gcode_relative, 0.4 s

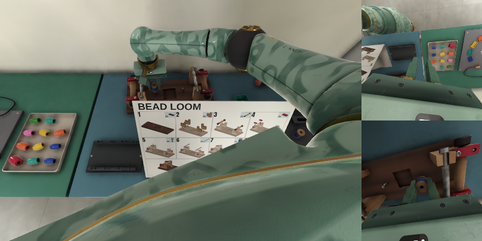R 530 -89 72, 0 0 -100, 28 96 0, 27. L 344 312 314, -7 0 -100, 66 75 -5, 22. Base. Head -23 63. Camera 97 -24 596, 42 -18 -89, -39 -92 0

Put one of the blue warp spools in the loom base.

T1 G91 G1 X-0.3 Y-0.3 Z-9.3 A0.0 B0.0 C0.0 S0.0
